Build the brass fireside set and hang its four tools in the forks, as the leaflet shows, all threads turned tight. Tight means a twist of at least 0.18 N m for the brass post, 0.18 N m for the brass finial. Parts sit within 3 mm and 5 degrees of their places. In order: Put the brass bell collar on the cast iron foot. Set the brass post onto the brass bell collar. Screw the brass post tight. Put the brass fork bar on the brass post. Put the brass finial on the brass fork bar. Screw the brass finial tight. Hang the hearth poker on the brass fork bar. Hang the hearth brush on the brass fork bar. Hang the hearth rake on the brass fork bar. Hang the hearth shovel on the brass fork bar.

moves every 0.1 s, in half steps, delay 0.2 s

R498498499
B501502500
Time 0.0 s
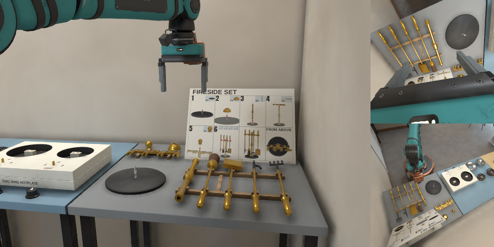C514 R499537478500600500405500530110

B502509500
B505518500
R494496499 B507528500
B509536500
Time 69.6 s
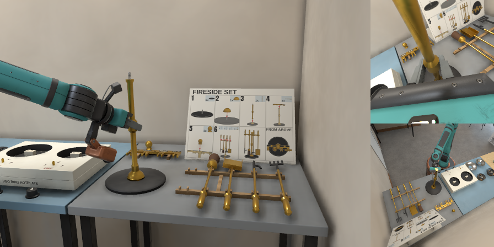C514 R459568500551547572582500442032

hold
hold
R496498498
hold
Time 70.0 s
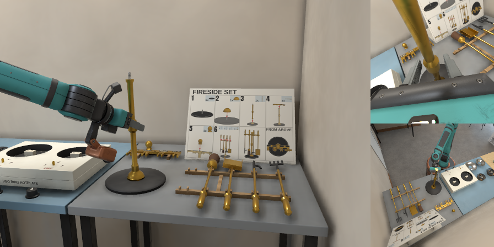C514 R460567500552547571581499442053

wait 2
R494494494
R489490487500500500506
R483480477498500499500
R476470469496498498519
R474454460494494494500
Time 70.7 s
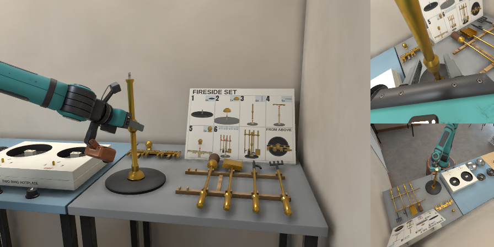C514 R459567499552547571581499441059

R472434455488488489515
R475414454482482483500
R478396458476474478510
R482380463470468472500
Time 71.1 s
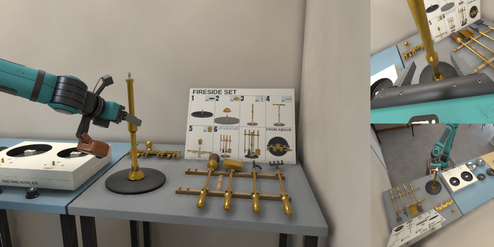C514 R454558492551548571584493446089

R486372472463462468500
R491380491459458462500
R496396511459452459500
R499422543460444457500
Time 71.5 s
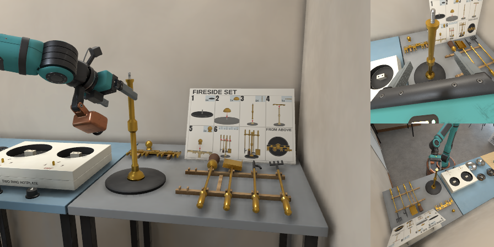C514 R451538486545554571589469467100

R502444572459438454500
R503470602458432452500
R505488624457428449500
R505498635456424448500
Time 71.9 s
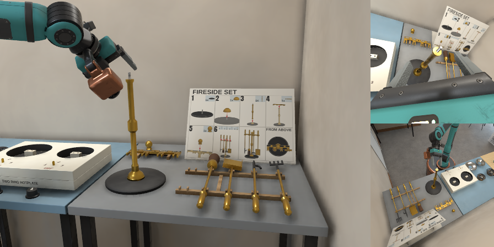C514 R452525495536562570581442509100

R506504638456424448500
R507508636457424449500
R508514630459424450500
R510530615463422452500
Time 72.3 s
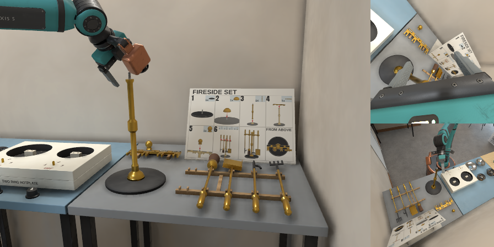C514 R453525518526572565545432558100

R512548598463422455500
R513574576469422458500
R517594557471422461500
R517612539474422465500
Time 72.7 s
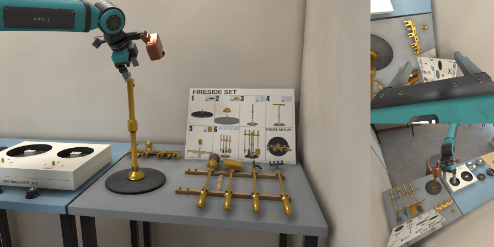C514 R456532539519580556491444582100

R520624527474422468500
R519632520476420469500
R520634518476420469500
R520632518475422470500
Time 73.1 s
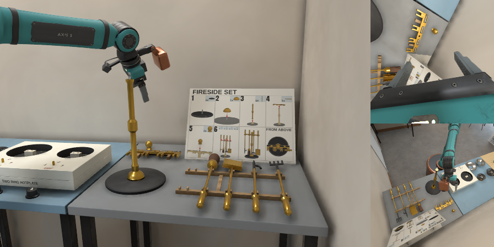C514 R459552546511586549442465574100

R520626518475426470500
R516610516480436475500
R514590512483446477500
R510562508488462484500
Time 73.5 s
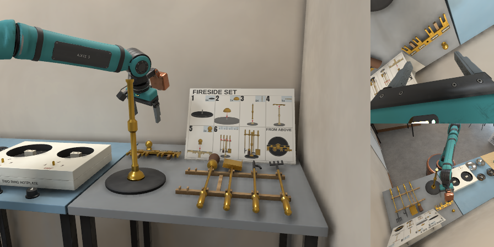C514 R464576549506592539410488542100

R507542504492474489500
R502520501496486495500
R500508500
hold
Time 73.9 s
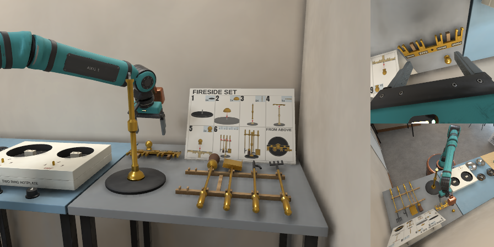C514 R466587551506594534402499520100

hold
hold
R498502499
R499512502
R500528504
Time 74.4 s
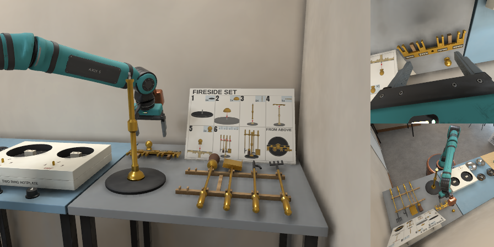C514 R466588551506594534402499519100

R500540509499502497500
R501552510
R500556512501502498497
R500556512
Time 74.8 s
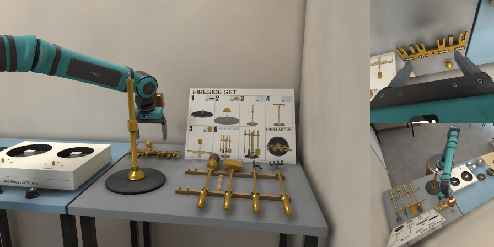C514 R466594552507594533402500519100

R500550512
R500540509
R499532506
R498522504
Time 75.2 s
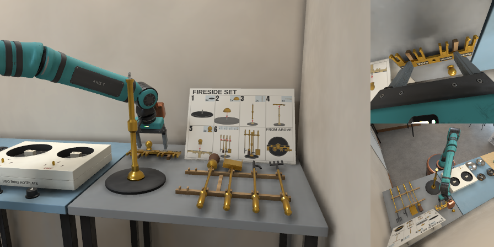C514 R467604555507594534402500520097

R499514502
R499506502
hold
hold
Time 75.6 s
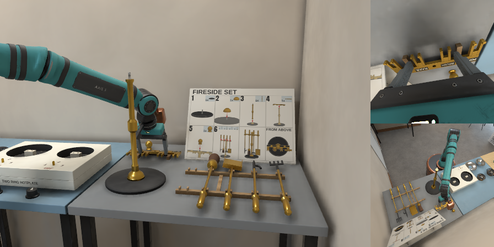C514 R467608555507594534402500520097

R498496499498500499460
R498496499498500499460
R498496499500500500460
R498496499500500500490
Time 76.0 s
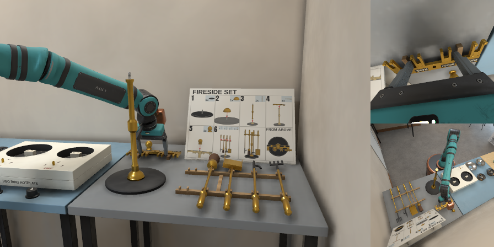C514 R467609555507594533402500520086

R498494499500500500490
R498488499500500500490
R498476499
R496462498
